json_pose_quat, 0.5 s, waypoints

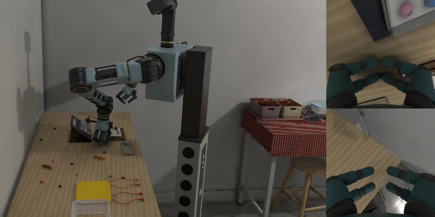R 412 -392 83, 39 -17 -91, -42 -91 0, 21, tips 19 -19 109, 19 18 109, -19 18 109, -19 -18 109. L 341 72 -4, 4 0 -100, 8 -100 0, 8, tips 19 12 109, 19 -12 109, -19 -12 109, -19 12 109. Base. Camera -456 1812 765, 26 -92 -29, -96 -29 6
{"right": {"position": [0.412, -0.392, 0.083], "rotation": [0.045, 0.953, -0.210, 0.213], "gripper": 0.021, "thumb": [0.019, -0.019, 0.109], "index": [0.019, 0.018, 0.109], "middle": [-0.019, 0.018, 0.109], "ring": [-0.019, -0.018, 0.109]}, "left": {"position": [0.341, 0.072, -0.004], "rotation": [0.001, -0.999, -0.038, -0.020], "gripper": 0.008, "thumb": [0.019, 0.012, 0.109], "index": [0.019, -0.012, 0.109], "middle": [-0.019, -0.012, 0.109], "ring": [-0.019, 0.012, 0.109]}, "base": [0.000, 0.000, 0.000]}

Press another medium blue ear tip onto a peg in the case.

{"right": {"index": [0.019, 0.019, 0.109], "ring": [-0.019, -0.019, 0.109]}, "left": {"rotation": [0.002, -0.999, -0.038, -0.020], "gripper": 0.000, "thumb": [0.019, 0.008, 0.108], "index": [0.019, -0.007, 0.107], "middle": [-0.019, -0.006, 0.107], "ring": [-0.019, 0.007, 0.107]}}
